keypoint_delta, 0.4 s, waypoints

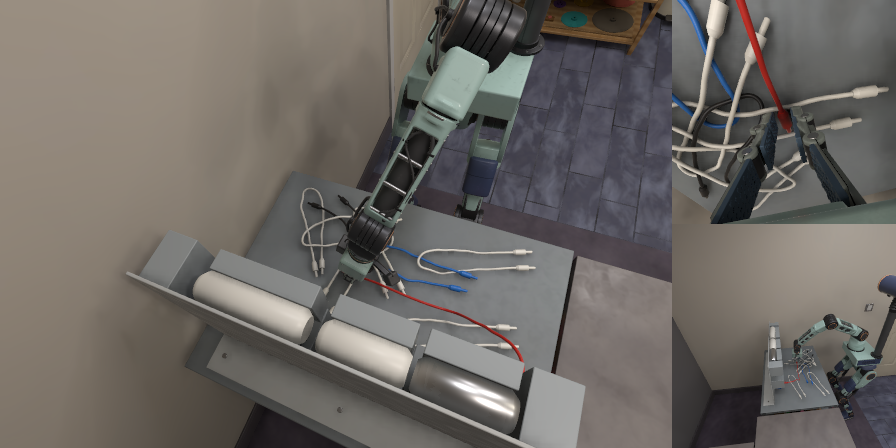R -85 910 358, -22 97 11, -49 0 -87, 21. Base. Camera 948, -12 87 47, 99 14 0

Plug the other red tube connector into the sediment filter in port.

R500500500491500482511500518 B500500500
